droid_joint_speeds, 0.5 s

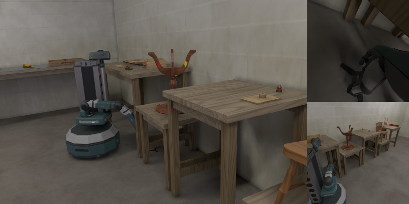R joints -94 86 64 -9 17, -13 671 13, -18 3 -98, 16 99 1, 24, tips 16 20 107, 16 74 108, 7 44 74. Torso joints 34. Base. Camera 2305 1121 1154, -95 -18 -26, -17 98 -6

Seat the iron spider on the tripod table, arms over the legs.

[0.00, 0.04, -0.05, 0.02, -0.01, 0.75, 0.000, 0.000, 0.000, 0.000, 0.000, 0.000, 0.000, 0.000, 0.000, 0.000, 0.000, 0.000, 0.000]
